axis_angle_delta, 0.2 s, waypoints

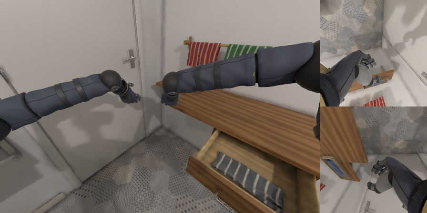R 689 -61 949, 100 -2 -9, -9 0 -100, 36, tips 15 21 124, 21 73 125, 4 72 125, -12 73 122, -27 75 109. L 712 149 949, 98 -19 -9, 8 -2 100, 35, tips 15 -21 124, 21 -72 125, 4 -72 125, -12 -73 122, -27 -75 110. Base. Head 0 33. Camera 139 1 1218, 84 0 -54, 0 -100 0

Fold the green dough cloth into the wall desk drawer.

right position: 0.0 -0.2 0.0; rotation: 0.78 -0.06 0.62 0.1; thumb: 0.0 0.0 0.0; index: 0.0 0.0 0.0; middle: 0.0 0.0 0.0; ring: 0.0 0.0 0.0; little: 0.0 0.0 0.0
left position: 0.0 -0.2 0.0; rotation: -0.31 0.80 0.52 0.1; gripper: 3.5; thumb: 0.0 0.0 0.0; index: 0.0 0.0 0.0; middle: 0.0 0.0 0.0; little: 0.0 0.0 0.0
base: 1.3 0.0 -0.1
